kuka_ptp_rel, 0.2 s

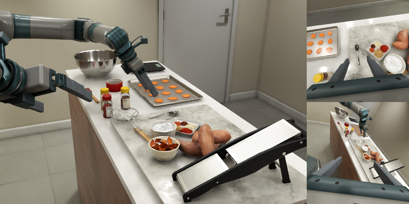R joints 67 30 -40 88 -79 83 -59, 677 -55 1235, 2 81 -58, 94 18 30, 128. L joints 70 62 -69 104 51 -92 -95, 662 512 1065, 36 37 -86, 73 -69 1, 70. Torso joints 816. Camera 1184 -676 1558, -36 85 -39, 92 40 0

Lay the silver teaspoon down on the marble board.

L: PTP_REL {A1 0.69, A2 0.30, A3 0.26, A4 2.52, A5 -0.95, A6 -1.89, A7 1.25}
